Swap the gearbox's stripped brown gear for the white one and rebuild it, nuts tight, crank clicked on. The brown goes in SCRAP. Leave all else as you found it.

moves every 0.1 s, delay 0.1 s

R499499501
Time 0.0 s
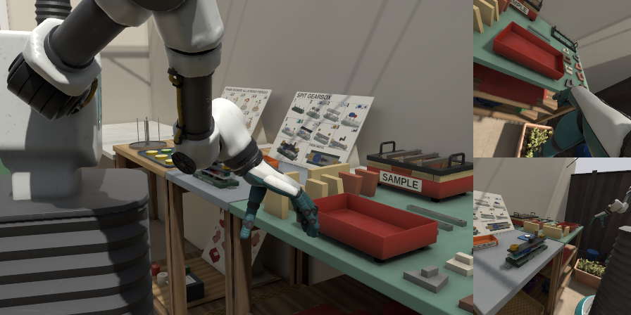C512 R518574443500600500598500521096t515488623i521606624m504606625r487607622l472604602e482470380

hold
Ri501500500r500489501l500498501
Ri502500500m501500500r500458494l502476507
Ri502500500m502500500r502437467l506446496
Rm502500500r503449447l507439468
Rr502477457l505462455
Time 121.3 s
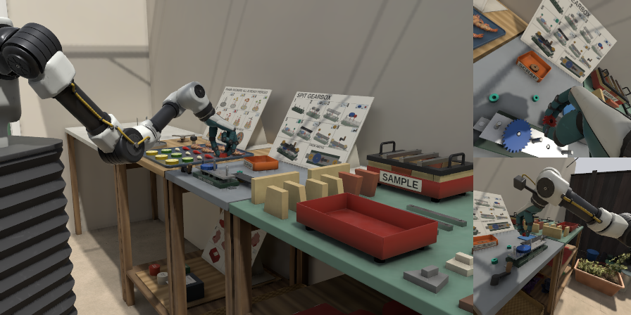C512 R487573624500600500591500541017t515530624i523560625m506564625r490541557l478542551e420555552

R488502494
hold
hold
hold
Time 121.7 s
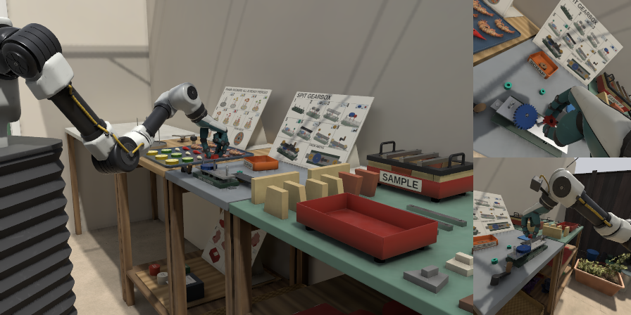C512 R480573620500600500586500552017t515530624i523560625m506564626r490543556l478542551e418559547

R499501500
R499504500
R499507500
R498508500
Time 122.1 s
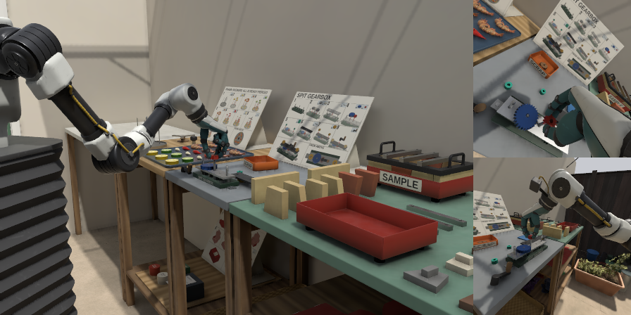C512 R480574620500600500586500552017t515530624i523560625m506564626r490543556l478542551e418559547

hold
R498502499
hold
hold
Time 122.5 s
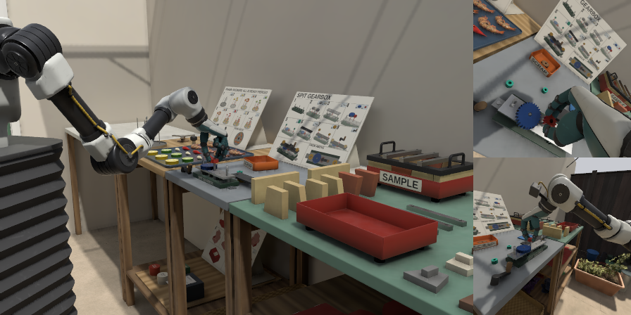C512 R480577621500600500586500551017t515530624i523560625m506564626r490543556l478542551e418560547

R499498499
R499503499
R499511499
R499517499
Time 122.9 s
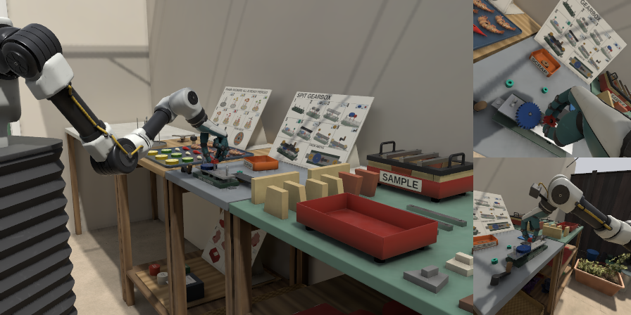C512 R480577621500600500586500552017t515530624i523560625m506564626r490543556l478542551e418560546

R499518499
R499512499
hold
hold
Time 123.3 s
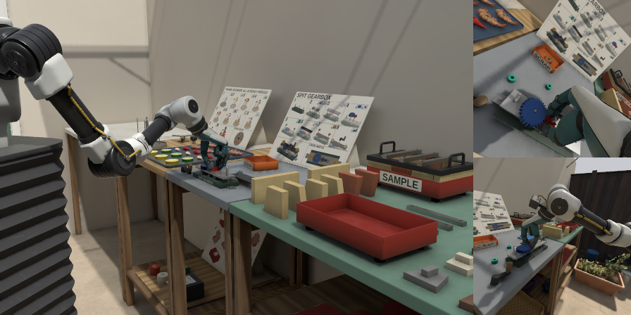C512 R480584620500600500586500552017t515530624i523560625m506564626r490543556l478542551e416561545

hold
Rt499505499i500498500m500496499
Rt500499500i500499500m500499500
R499497499t500498500i500502500m500502500
R499494499t500496500i500504500m500504500
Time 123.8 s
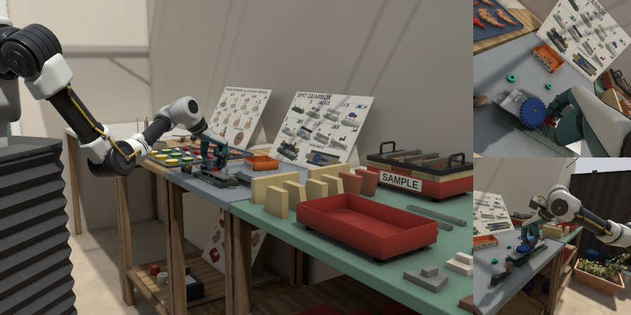C512 R480584620500600500586500551018t515529624i523561626m506564626r490543556l478542551e416561545

R499479499t500491500i500512500m500510500r500499502l500499501
R500464501t500499500i500504500m500501500r500500503l500498504
R509463509t500498500i500505500m500502500r500500504l500499503
R519476519i500501500r500499504
